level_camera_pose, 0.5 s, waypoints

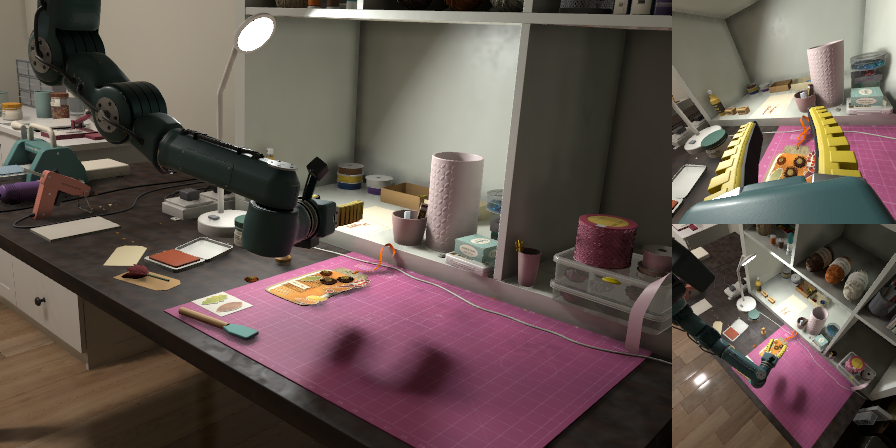R 11 297 1117, 40 8 91, 92 -1 -40, 61. Base. Camera 1197, 1 28 96, 100 -4 0
R503574529540508591592499460061 B500500500

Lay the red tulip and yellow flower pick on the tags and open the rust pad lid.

R503574529540508591592499460060 B644502499
